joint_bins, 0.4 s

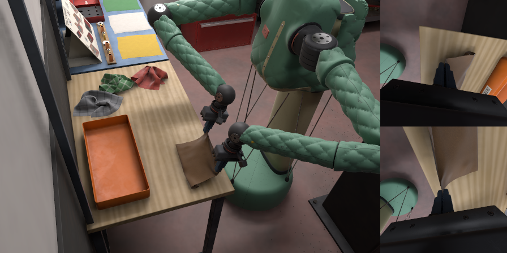R joints 88 2 -107 114 -114 84 30, 522 228 921, 30 -3 -95, 95 -6 30, 2. L joints 83 87 -105 133 60 -63 -40, 548 446 918, 29 -1 -96, 95 -7 29, 2. Torso joints 733. Base. Camera 966 1176 2011, -25 -65 -72, -95 31 5

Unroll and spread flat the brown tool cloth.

123 124 119 128 112 128 137 0 118 129 123 129 106 142 138 0 128 128 128 128
